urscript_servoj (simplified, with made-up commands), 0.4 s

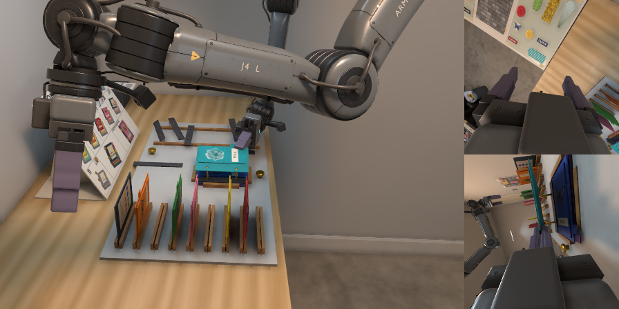R joints -31 33 -40 61 14 63 101, 128 -228 897, 72 68 -16, -8 -15 -99, 4. L joints 33 9 -11 80 -28 -99 24, 635 266 1177, 25 28 -93, -12 -94 -31, 94. Torso joints 786. Base. Camera 657 779 1496, -39 -78 -48, -90 43 4
right: servoj([-0.5412, 0.5688, -0.6990, 1.0686, 0.2366, 1.0925, 1.7643])
right: rq_move(245)
left: servoj([0.5766, 0.1548, -0.1895, 1.3879, -0.4834, -1.7291, 0.4171])
left: rq_move(0)
set_torso([0.786])
set_base([0.000, 0.000, 0.0000])

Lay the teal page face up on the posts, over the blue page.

right: servoj([-0.5195, 0.5615, -0.7201, 1.0505, 0.2315, 1.0152, 1.7298])
right: rq_move(255)
set_base([0.000, 0.000, -0.0002])
